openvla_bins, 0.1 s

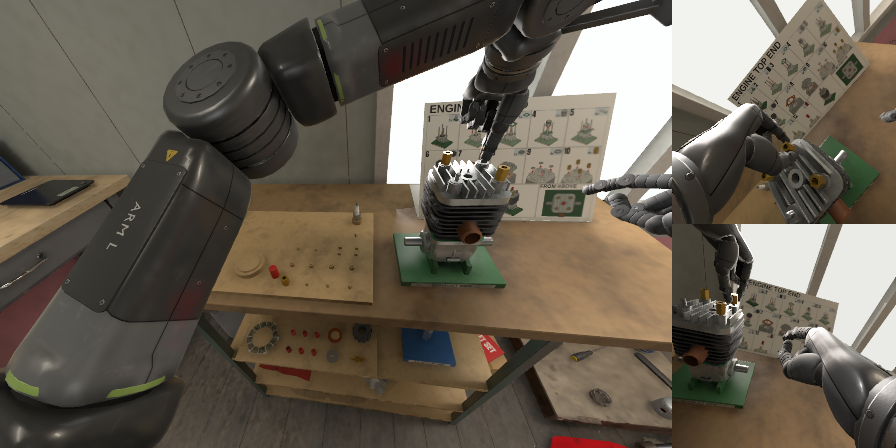R 375 8 308, -25 35 90, 27 -87 42, 0, tips 33 78 94, 29 110 121, 5 40 64, -10 38 59, -22 37 55. L 255 -127 381, 7 77 64, -42 60 -68, 8, tips 16 -29 125, 16 -59 126, 6 -45 63, -10 -43 55, -22 -42 51. Base. Head 25 30. Camera 410, -8 -77 -64

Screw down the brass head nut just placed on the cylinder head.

128 128 128 128 128 128 0 128 128 128 128 128 128 128 128 128 128 128 128 128 128 128 128 128 128 128 128 128 40 127 127 128 128 129 128 128 128 128 128 128 128 128 128 128 128 128 128 128 128
